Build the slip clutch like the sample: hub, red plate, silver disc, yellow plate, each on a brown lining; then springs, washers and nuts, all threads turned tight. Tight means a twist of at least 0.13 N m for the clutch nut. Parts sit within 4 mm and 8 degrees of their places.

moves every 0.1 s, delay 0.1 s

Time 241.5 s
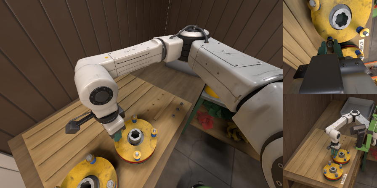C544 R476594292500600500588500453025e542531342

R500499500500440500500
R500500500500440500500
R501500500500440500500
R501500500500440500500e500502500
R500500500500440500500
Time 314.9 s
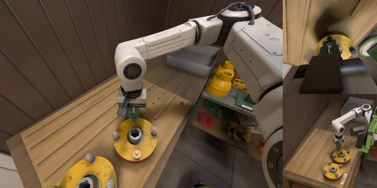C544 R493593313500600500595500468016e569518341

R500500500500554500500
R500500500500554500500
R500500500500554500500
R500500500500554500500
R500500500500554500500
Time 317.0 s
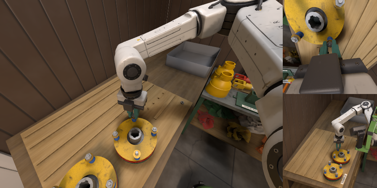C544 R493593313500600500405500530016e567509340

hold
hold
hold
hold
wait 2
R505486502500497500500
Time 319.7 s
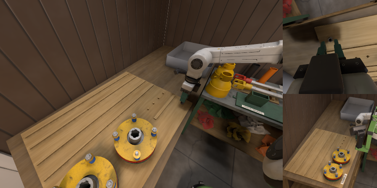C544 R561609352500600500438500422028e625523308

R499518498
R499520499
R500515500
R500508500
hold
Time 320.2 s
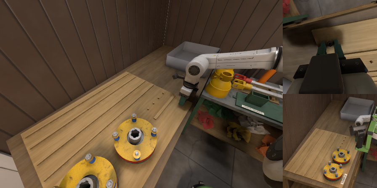C544 R560617352500600499438499421028e625528310

R500500500
R500500500501500500472
hold
hold
hold
hold
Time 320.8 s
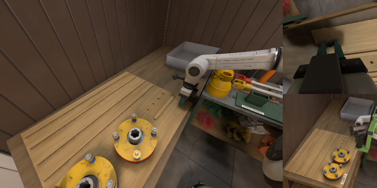C544 R560617352500600500438500421019e625528309

hold
hold
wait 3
R496486494500490500500
R489473488500479500500
R480468478500468499500
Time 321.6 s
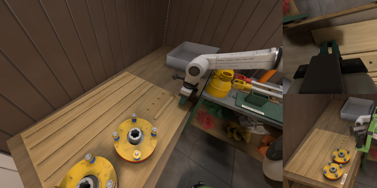C544 R559613350500600500446500416016e625524309

R472471469499460499500
R468473463499456500500
R467476462499455500500
R466478461499456500500
R465480461500456500500
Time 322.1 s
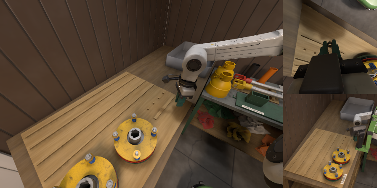C544 R544599333501600500518500402016e619514314

R465481461500456501500e477494519
R465482461499455500500
R465483460499456500500
R465484460500456500500
R465485460500456500500
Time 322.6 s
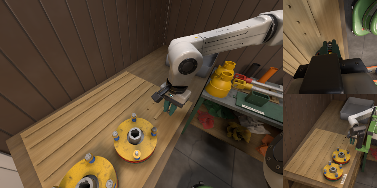C544 R524589311500600501588500452016e603510327

R464486460499456500500
R464487460499456500500
R464488459499456500500
R464491459500456500500
R465495460500457500500
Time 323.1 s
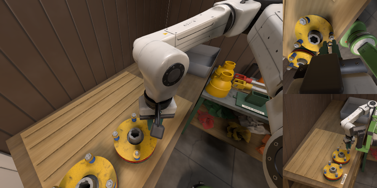C544 R508583291501600500597499523016e569508339

R470503466499462500500
R478509475499470500500
R488508487500483501500
hold
hold
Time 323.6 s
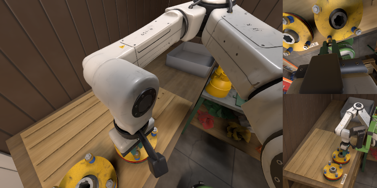C544 R496585278500600500572500569016e547511341

hold
R502500498500494500500
R503501497500488500500
R503503497500485500500
R502504498500485500500
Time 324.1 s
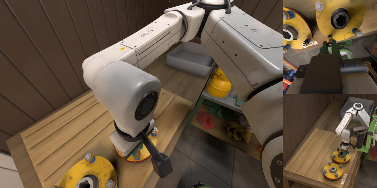C544 R497586277500600500562500578016e546512342

R501504498500485500500
R501504499500486500500
R501506500500488499500
R501507500500490500500
R500506499500494500500
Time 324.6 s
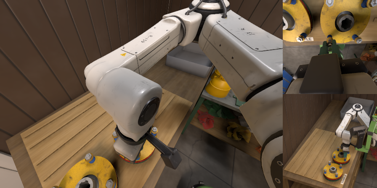C544 R497588277500600500544500590016e546515342

R500506500
R500506500
R500505500
R500503500
R500501500
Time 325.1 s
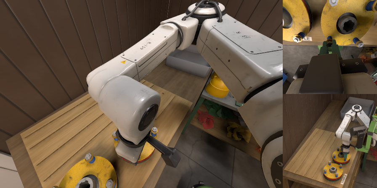C544 R497591277500600500540500592016e545517342

hold
hold
R500500500500524500500
R500500500500548500500
R500500500500559500500
R500500500500560500500
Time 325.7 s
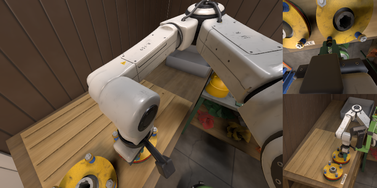C544 R497591277500600500575500566016e545516342

R500500500500560500500
R500500500500560500500
R500500500500560500500
R500500500500560500500
R500500500500560500500
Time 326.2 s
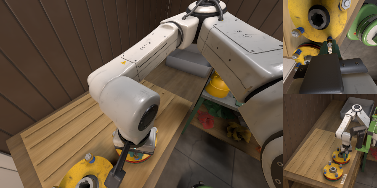C544 R497592277500600500589500454016e545515342

R500500500500560500500
R500500500500560500500
R500500500500560500500
R500500500500560500500
R500500500500560499500
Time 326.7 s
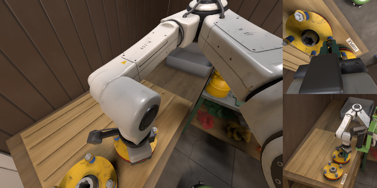C544 R497592277500600500511500401016e545514342

R500500500500560499500
R500500500500560500500
R500500500500560500500
R500500500500560500500
R500500500500560500500
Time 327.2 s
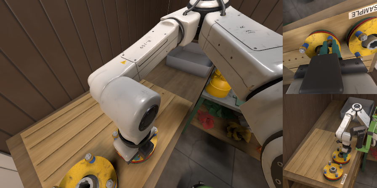C544 R497592277500600500417500444016e545512341

R500500500500560499500
R500500500500560499500
R500500500500556500510
R500500500500536500509
hold
